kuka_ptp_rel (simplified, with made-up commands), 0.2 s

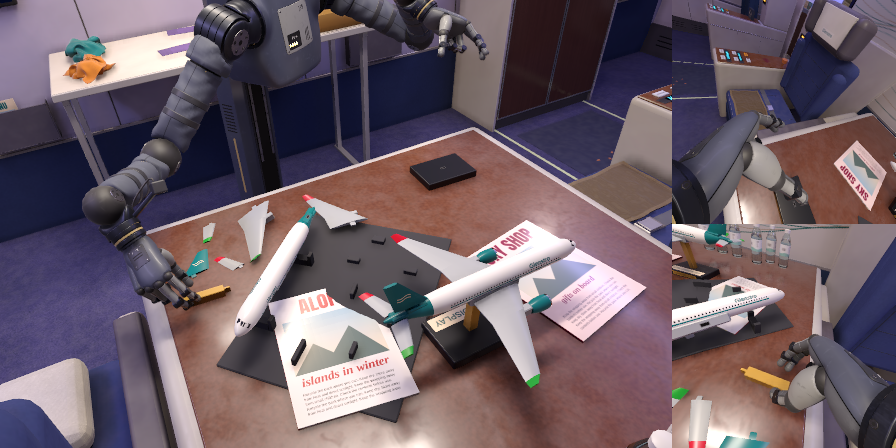R joints -19 38 67 82 66 -78 -8, 297 -689 764, 27 34 -90, 79 -61 0, 34, tips 15 22 125, 24 72 126, 6 72 126, -10 40 66, -22 39 60. L joints 53 30 -43 129 23 -102 126, 549 88 996, 52 -62 -58, -67 -72 17, 96, tips 15 12 123, 23 -106 124, 6 -106 125, -10 -40 67, -22 -39 60. Torso joints 588. Base. Camera 922 -1096 1444, -43 65 -62, 86 51 -7

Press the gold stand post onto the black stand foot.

R: PTP_REL {A1 0.30, A2 -0.28, A3 -0.77, A4 -1.55, A5 -0.14, A6 0.81, A7 -1.12}
R: GRIP(34.6)
